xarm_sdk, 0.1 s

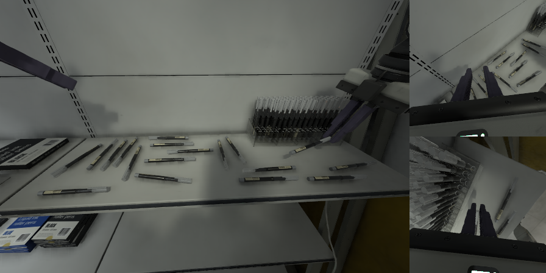R 571 -262 1164, 17 13 -98, -83 -52 -21, 10. L 405 405 1314, 70 -23 -67, -31 -95 0, 30. Base. Head 13 31. Camera 158 21 1367, 84 20 -51, 23 -97 0
right.set_servo_cartesian([571.3, -261.9, 1164.2, -167.8, 0.9, -57.8])
right.set_gripper_position(65)
left.set_servo_cartesian([405.3, 405.3, 1313.6, 179.7, -47.9, -17.8])
left.set_gripper_position(198)
base.move(0.0, 0.0, 0.0)
head.move(13.2, 31.0)

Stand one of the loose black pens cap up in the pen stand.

right.set_servo_cartesian([569.8, -242.7, 1207.9, -157.3, -8.7, -44.0])
right.set_gripper_position(2)
base.move(-0.1, -0.1, 0.0)
